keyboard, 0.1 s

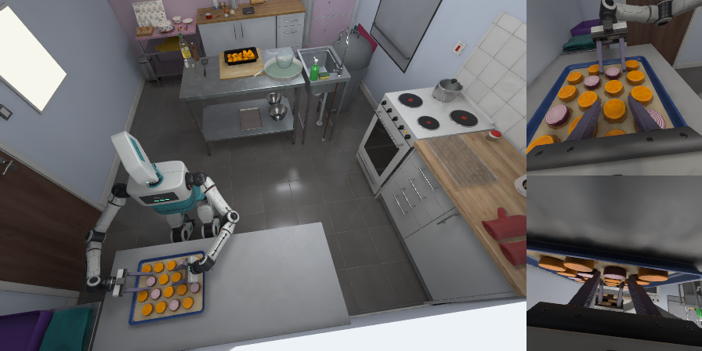R -712 1308 177, 85 52 12, -14 0 99, 64. L -570 1308 198, -83 54 -16, -19 0 98, 64. Base. Camera 2138, -4 83 55, 100 5 0

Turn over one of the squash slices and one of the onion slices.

R> f1 L> a1 f1
